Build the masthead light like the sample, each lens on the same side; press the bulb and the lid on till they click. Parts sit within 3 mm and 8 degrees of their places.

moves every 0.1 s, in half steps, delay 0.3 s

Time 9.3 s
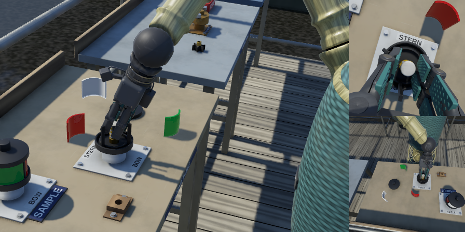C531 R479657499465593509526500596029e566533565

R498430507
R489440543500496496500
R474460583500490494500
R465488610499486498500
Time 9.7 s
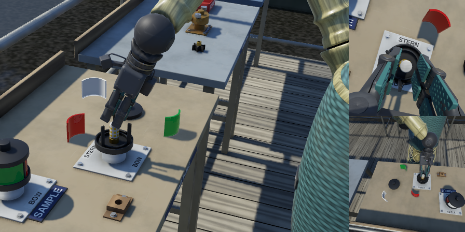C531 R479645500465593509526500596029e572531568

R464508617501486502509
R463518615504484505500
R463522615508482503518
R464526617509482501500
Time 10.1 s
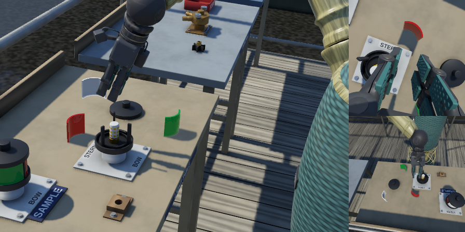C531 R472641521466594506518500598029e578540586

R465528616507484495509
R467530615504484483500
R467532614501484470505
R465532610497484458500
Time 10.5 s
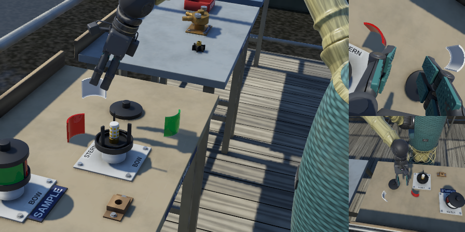C531 R463647549467594505503495600057e581552600

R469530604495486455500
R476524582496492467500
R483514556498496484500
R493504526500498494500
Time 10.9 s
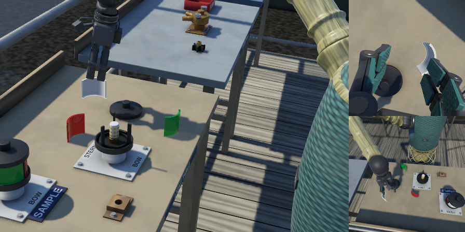C531 R456653573495600500491499600062e572565606

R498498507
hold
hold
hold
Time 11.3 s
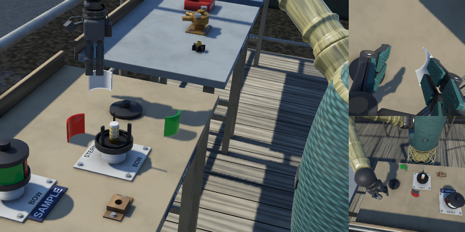C531 R455655578500600499489501599062e568569606

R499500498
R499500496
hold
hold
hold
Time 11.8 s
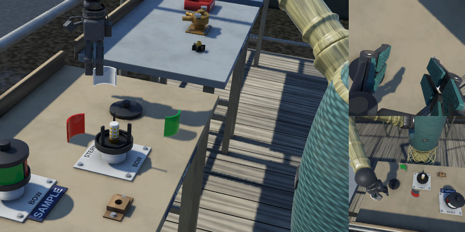C531 R455655578500600500489500599062e568569606

R505498519
R510498543
R519496572
R523496588500502500500
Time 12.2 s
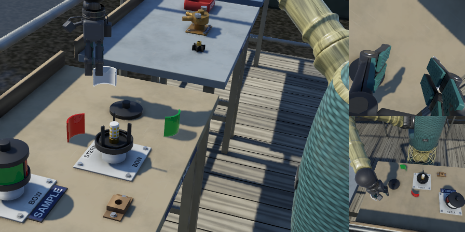C531 R455655579500600500489500599062e569569606

R521500576
R515504554
R507504525
R502500506
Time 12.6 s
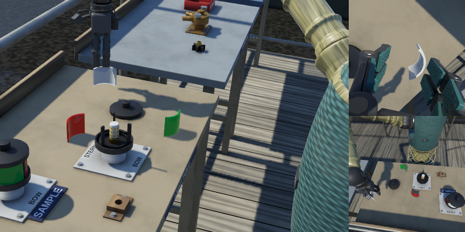C531 R459654596500600499490501600062e575572612

R499498498
hold
R500502500502500499488
R501516502502498499500
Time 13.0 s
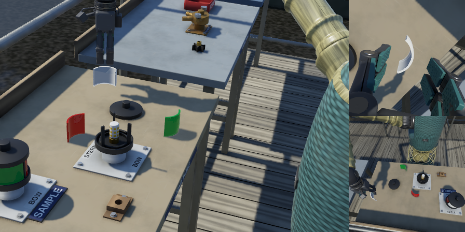C531 R460655599500600500490500600062e577573614

R499534503500496500480
R498546505500496500500
R500548504500496500490
R500536500
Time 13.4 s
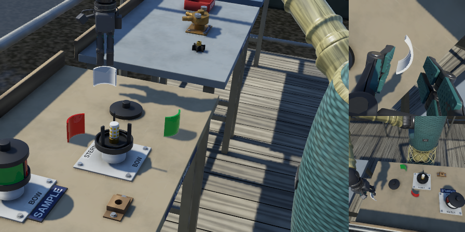C531 R460658600500600500489500599038e576574614

R499524498
R500510500
R500502500
hold
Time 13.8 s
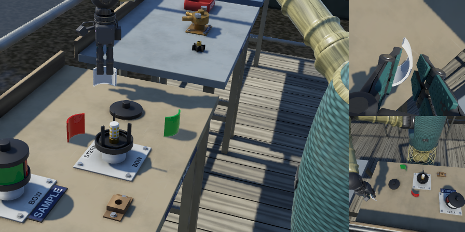C531 R459667600500600500487500599028e574578615

R501498497500500500481
hold
hold
hold
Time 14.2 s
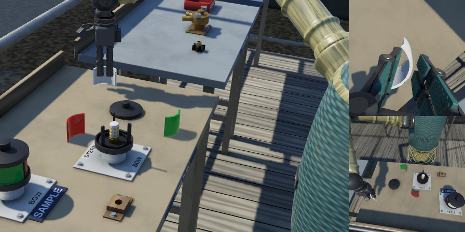C531 R460667600500600500487500599019e574578615

R500500500500500500495
R500500500500500500495
hold
hold
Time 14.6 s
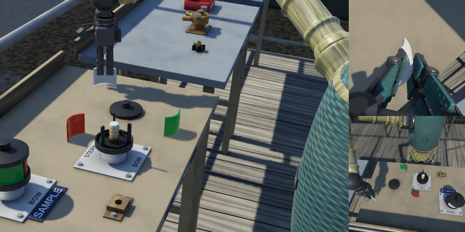C531 R460667600500600500487500599013e574578615

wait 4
R502482489501498502500
R503464473501494504500
R502454439505484513500
R504458404509474524500e534460493
R506460386514466535500
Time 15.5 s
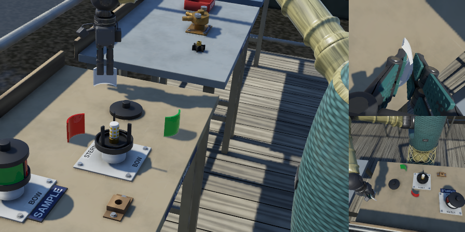C531 R460665599499600500486500599013e576576615

R504462383517462538500
R505466380519456531500
R505470380519454521500
R505472380519454510500
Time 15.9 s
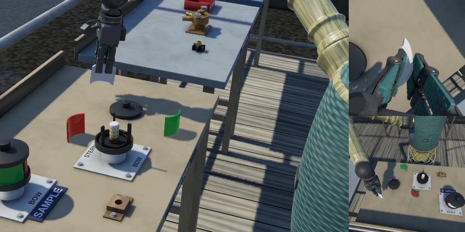C531 R461655576475597508464483592013e583567613

R506474378516454498500
R508476377515452488500
R508480377511452479500
R509482379503456469500
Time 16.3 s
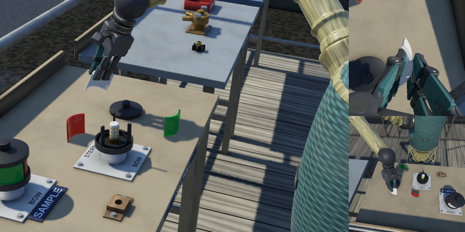C531 R462650553463592510441468574013e580559605

R509486379497458458500
R509490379494462457500
R509496383495468464500
R509502407495478476500
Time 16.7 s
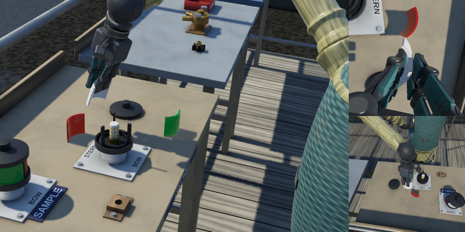C531 R465645524481598505412481544013e565556594

R505508436496488489500
R501506470497494497500
hold
hold
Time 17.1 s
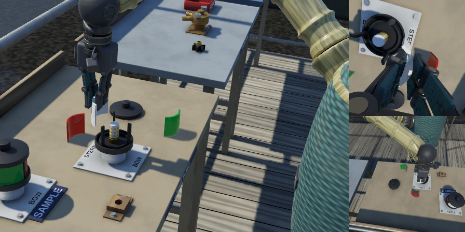C531 R466645505499600501404499529013e552557583

hold
R506512498500502500500
R509526496
R511528496500502500500
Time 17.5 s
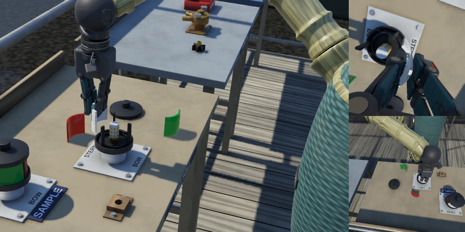C531 R466646503500600500404500527013e551558583

R513520495
R511516496
R506514498
R502516499
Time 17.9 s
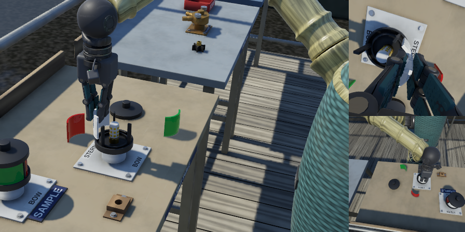C531 R468651502500600500404500529013e550559583

R502516499
R502512499
hold
hold
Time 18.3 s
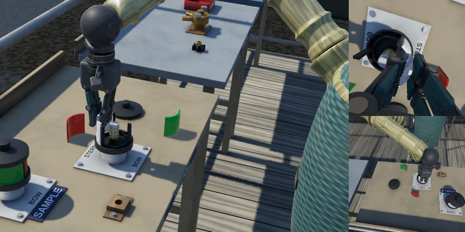C531 R469654502500600500404500528013e550560583

R499500498500500500510
R499500498499500498508
hold
hold
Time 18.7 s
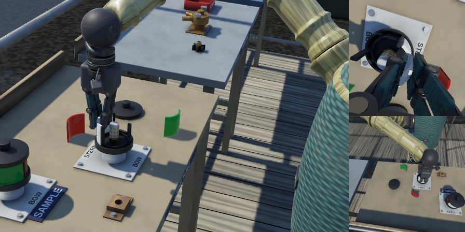C531 R470655502500600500404500528013e550560583

hold
hold
R500486500
R500470500
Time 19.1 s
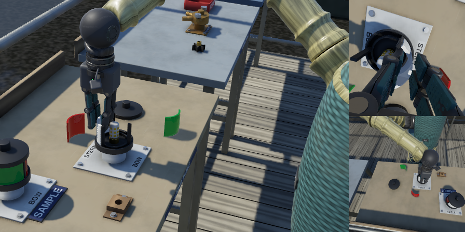C531 R469655502500600500404500528021e549560583

R502452499
R507444502501502502500
R535456523502506510500
R567476547501512519508
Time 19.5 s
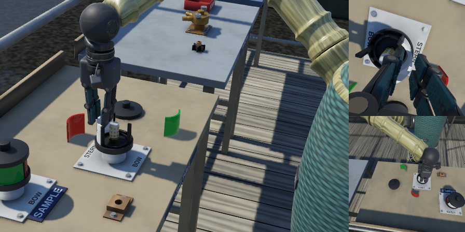C531 R470647502500600500404500529021e551558583

R591496564499518524500
R597512568498520522524
R598522565497522510500
R599528562496524495522
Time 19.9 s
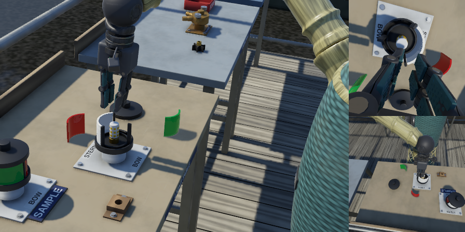C531 R482643511488599500408489537029e569553594

R597534563497524480500
R592536561499520470500
R571532546500512477500
R548526529501508485500
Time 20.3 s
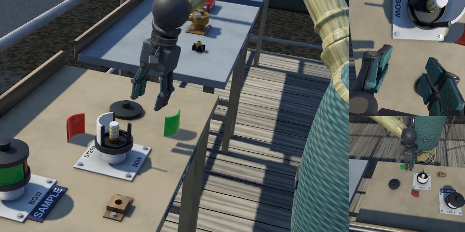C531 R506650526491600500416492553063e589556608

R524514517
hold
hold
R499500498
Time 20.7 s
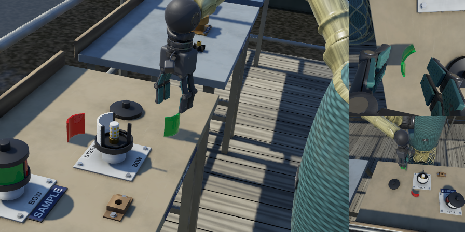C531 R515655532499600500418500558063e595561613

R500504500500500500488
R501518502500504500500
R504536505500508500477
R504548505500508500500
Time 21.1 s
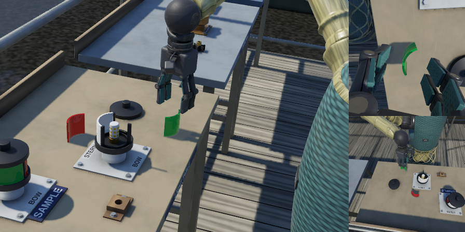C531 R515655532500600500418500558059e595561613

R501548504500506500489
R501536504500504500500
R500524500
R500510500
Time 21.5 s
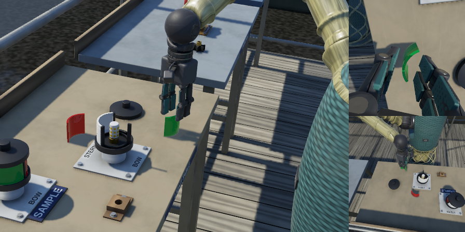C531 R515664533500600500422500562027e593563614

hold
hold
R501500497500500500481
hold
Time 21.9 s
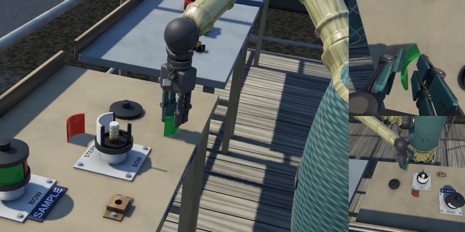C531 R515667533500600500422500563028e591564614

hold
hold
hold
hold
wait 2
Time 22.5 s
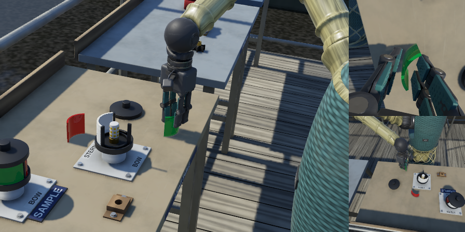C531 R515667533500600500422500563013e591564614

hold
R500498500500500500495
hold
R500500500
hold
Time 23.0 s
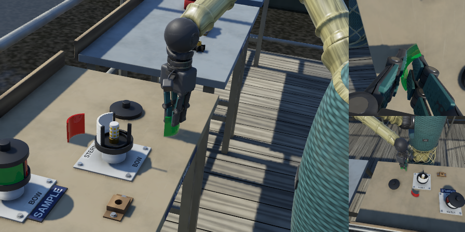C531 R515667533500600500422500563013e591564614

R499486498
R498462494501502502500
R489432483501508508500
R477406464500516517500
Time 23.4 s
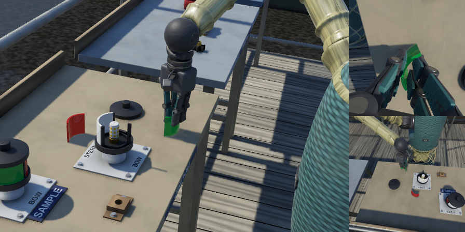C531 R515666533500600500422500563013e592564614

R463398443498522522500
R453406424497526525500
R445424412496530519500
R437438404495530508500
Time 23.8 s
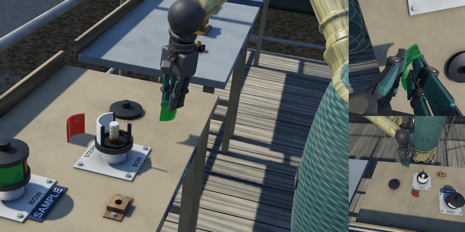C531 R509646524487599500432491572013e596555609

R433454397493530498500
R429472394494530490500
R429502399495528482500
R429536410497526475500
